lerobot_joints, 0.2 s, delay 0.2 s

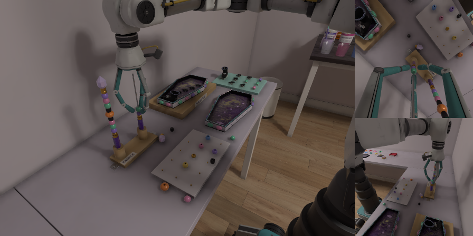R joints 99 17 -94 95 94 -87 -33, 600 37 138, 0 0 -100, -34 94 0, 25, tips 0 -19 199, 16 9 199, -16 9 199. Torso joints 292. Camera 167 430 492, 47 -67 -57, -83 -56 -3
{"j1.pos": 99.4, "j2.pos": 17.3, "j3.pos": -94.1, "j4.pos": 94.8, "j5.pos": 93.9, "j6.pos": -87.0, "j7.pos": -32.7, "grip.pos": 14, "thumb_x.pos": 0.0, "thumb_y.pos": -18.9, "thumb_z.pos": 199.1, "index_x.pos": 16.1, "index_y.pos": 9.3, "index_z.pos": 199.4, "middle_x.pos": -16.0, "middle_y.pos": 9.4, "middle_z.pos": 199.4, "t1.pos": 291.8}

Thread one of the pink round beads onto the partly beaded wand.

{"j1.pos": 105.3, "j2.pos": 16.8, "j3.pos": -89.6, "j4.pos": 92.8, "j5.pos": 100.0, "j6.pos": -93.0, "j7.pos": -33.7, "grip.pos": 14, "thumb_x.pos": 0.0, "thumb_y.pos": -19.0, "thumb_z.pos": 199.0, "index_x.pos": 16.1, "index_y.pos": 9.3, "index_z.pos": 199.4, "middle_x.pos": -16.2, "middle_y.pos": 9.3, "middle_z.pos": 199.4, "t1.pos": 292.7}
